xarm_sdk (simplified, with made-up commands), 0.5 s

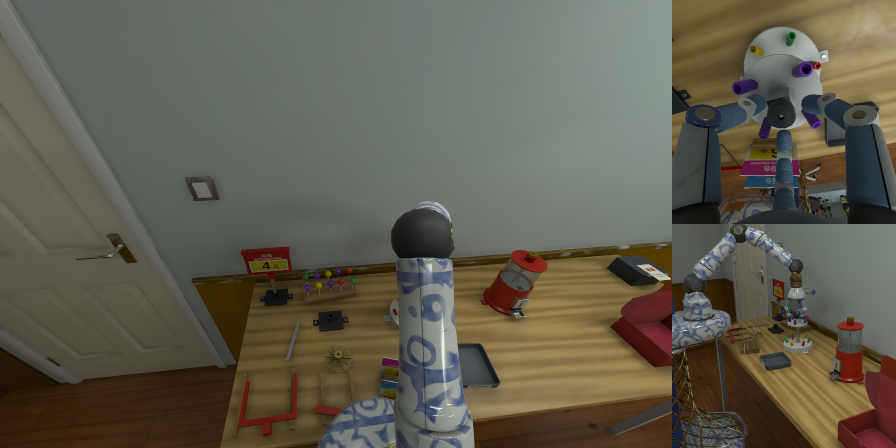R 524 -207 183, 0 -1 -100, -74 -68 0, 42, tips 0 -29 147, 25 15 146, -25 15 146. Base. Camera 27 141 845, 80 -9 -59, -12 -99 0
arm.set_servo_cartesian([524.3, -206.6, 183.0, 180.0, -0.4, -47.4])
arm.set_gripper_position(254)
arm.move_thumb(0.0, -29.4, 146.7)
arm.move_index(24.7, 14.7, 146.1)
arm.move_middle(-25.4, 14.9, 146.4)
base.move(0.0, 0.0, 0.0)

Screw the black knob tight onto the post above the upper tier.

arm.set_servo_cartesian([525.8, -206.8, 182.7, 179.4, -0.2, 14.0])
arm.set_gripper_position(257)
arm.move_thumb(0.0, -29.9, 146.2)
arm.move_index(24.4, 14.7, 146.0)
arm.move_middle(-25.3, 14.9, 146.4)
base.move(-0.2, -0.1, 0.0)
